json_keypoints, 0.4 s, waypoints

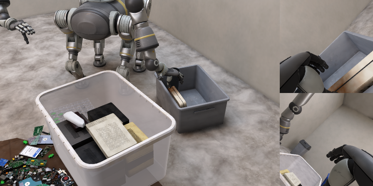R 518 -190 519, 28 67 -69, 23 65 72, 81, tips 12 -11 103, 18 89 104, 3 90 105, -11 90 102, -23 85 87. L 327 517 231, -16 15 -98, 56 -80 -22, 54, tips 12 -7 104, 18 -73 105, 4 -74 106, -11 -73 102, -23 -74 92. Camera 1717 772 1151, -78 -26 -57, -29 96 -3
{"right": {"points": [484.8, -270.2, 601.3, 506.7, -222.6, 482.2, 530.1, -157.3, 555.1], "thumb": [12.3, -10.8, 103.1], "index": [17.7, 88.9, 104.1], "middle": [3.4, 89.5, 105.4], "ring": [-10.8, 89.8, 102.4], "little": [-23.0, 84.8, 87.4]}, "left": {"points": [346.1, 498.9, 348.4, 347.8, 487.9, 223.4, 306.3, 546.9, 239.4], "thumb": [12.3, -6.9, 104.2], "index": [17.8, -73.1, 105.1], "middle": [3.5, -73.8, 105.5], "ring": [-10.7, -73.3, 101.7], "little": [-23.2, -73.9, 91.6]}}

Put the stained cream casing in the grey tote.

{"right": {"points": [484.9, -270.2, 601.3, 506.6, -222.4, 482.3, 530.1, -157.4, 554.8], "thumb": [12.3, -11.5, 102.7], "index": [17.7, 88.2, 104.6], "middle": [3.5, 89.7, 105.4], "ring": [-10.7, 89.4, 102.4], "little": [-23.4, 87.4, 85.5]}, "left": {"points": [345.9, 498.9, 353.4, 347.2, 488.5, 228.5, 306.5, 546.4, 244.3], "thumb": [12.3, -6.7, 104.2], "index": [17.8, -71.9, 105.1], "middle": [3.5, -72.6, 105.5], "ring": [-10.7, -72.1, 101.7]}}
